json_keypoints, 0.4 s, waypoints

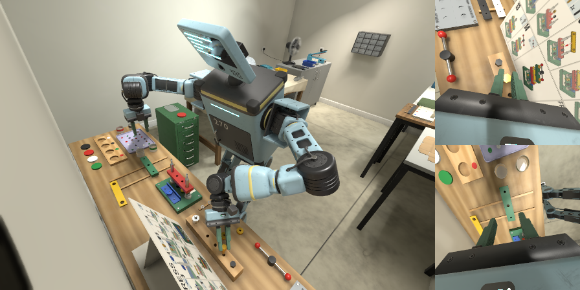R 415 -302 222, -1 -1 -100, -99 17 0, 47. L 500 331 92, 39 52 -76, 80 -59 1, 16. Base. Camera 804 539 761, -62 -54 -58, -68 73 5
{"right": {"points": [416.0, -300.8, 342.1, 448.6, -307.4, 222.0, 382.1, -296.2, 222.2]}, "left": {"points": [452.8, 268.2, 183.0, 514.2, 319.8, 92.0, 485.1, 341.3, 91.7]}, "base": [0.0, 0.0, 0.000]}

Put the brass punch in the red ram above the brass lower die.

{"right": {"points": [416.1, -300.9, 341.9, 448.6, -307.5, 221.7, 382.1, -296.3, 222.1]}, "left": {"points": [379.4, 162.8, 230.4, 454.6, 189.0, 139.5, 440.0, 214.5, 139.5]}}
